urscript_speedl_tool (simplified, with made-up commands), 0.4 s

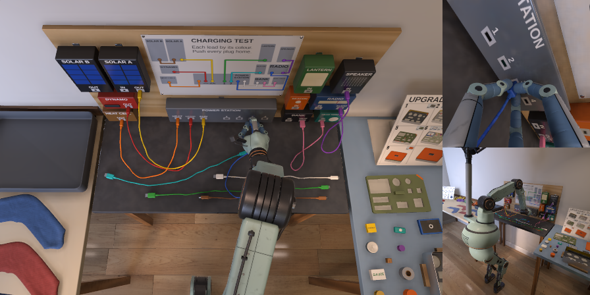R 122 1030 488, -6 36 93, 84 -48 24, 9, tips 0 -16 145, 4 1 140, -15 7 145. Base. Camera 1877, 1 94 35, 100 -1 0

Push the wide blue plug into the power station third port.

speedl(in_tool([-0.003, -0.003, -0.011, 0.00, 0.00, 0.00]), a=5)
rq_move(236)
set_thumb([0.003, -0.050, 0.025])
set_index([0.016, 0.007, 0.005])
set_middle([-0.053, 0.046, 0.037])
set_base([0.000, 0.000, 0.000])
